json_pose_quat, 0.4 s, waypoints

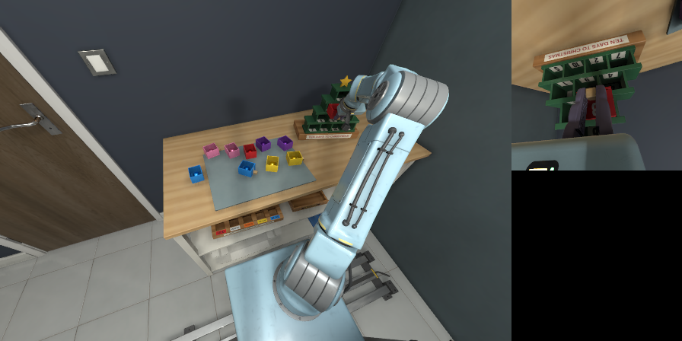R 571 -422 187, 47 -14 -87, 27 96 -1, 14. Base. Camera 14 160 625, 63 -21 -75, -32 -95 0
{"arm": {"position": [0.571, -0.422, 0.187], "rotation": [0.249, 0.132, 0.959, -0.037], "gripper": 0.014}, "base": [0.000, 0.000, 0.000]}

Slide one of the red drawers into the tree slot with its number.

{"arm": {"position": [0.578, -0.423, 0.187], "gripper": 0.000}}
